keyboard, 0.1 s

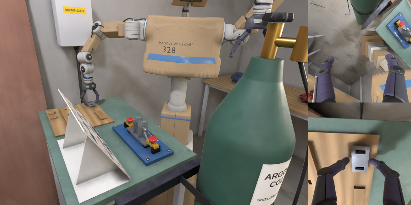R -417 524 1209, 0 100 0, 82 0 57, 51, tips 0 -34 146, 0 34 147. L 390 105 770, 0 100 0, -98 0 18, 126, tips 0 75 146, 0 -74 147. Base. Camera 560, 2 39 92, 100 -4 0

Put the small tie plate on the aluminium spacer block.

R> f1 w1 x9 thumb 0 1 0
